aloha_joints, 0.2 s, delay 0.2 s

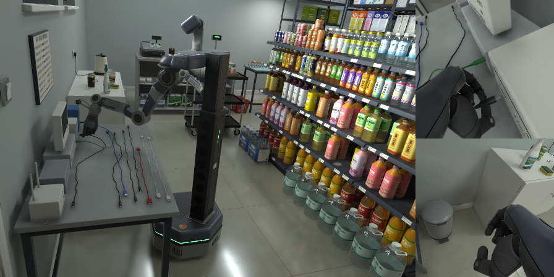R joints 87 36 -71 113 54 -80 12, 440 -274 158, 0 34 -94, 100 -1 0, 10, tips 17 29 106, 17 65 108, 6 43 74, -10 40 66, -21 39 60. L joints 21 34 -11 62 -34 -100 125, 497 460 29, 26 22 -94, 70 -71 3, 1, tips 19 -35 106, 19 -56 108, 7 -46 62, -10 -43 56, -22 -42 51. Torso joints 612. Base. Camera -863 1616 752, 40 -84 -37, -88 -46 10
[0.373, 0.596, -0.201, 1.085, -0.585, -1.741, 2.177, 0.01, 0.019, -0.035, 0.106, 0.019, -0.056, 0.108, 0.007, -0.046, 0.062, -0.010, -0.043, 0.056, -0.022, -0.042, 0.051, 1.517, 0.631, -1.243, 1.977, 0.945, -1.401, 0.216, 0.10, 0.017, 0.029, 0.106, 0.017, 0.065, 0.108, 0.006, 0.043, 0.074, -0.010, 0.040, 0.066, -0.021, 0.039, 0.060, 0.612, 0.000, 0.000, 0.000]

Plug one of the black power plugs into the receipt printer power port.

[0.372, 0.610, -0.199, 1.065, -0.584, -1.736, 2.178, 0.00, 0.019, -0.043, 0.102, 0.020, -0.049, 0.104, 0.007, -0.046, 0.062, -0.011, -0.042, 0.056, -0.021, -0.042, 0.051, 1.516, 0.631, -1.243, 1.977, 0.945, -1.401, 0.216, 0.10, 0.018, 0.029, 0.107, 0.017, 0.065, 0.108, 0.006, 0.044, 0.074, -0.010, 0.040, 0.066, -0.021, 0.039, 0.060, 0.612, 0.000, 0.000, 0.000]
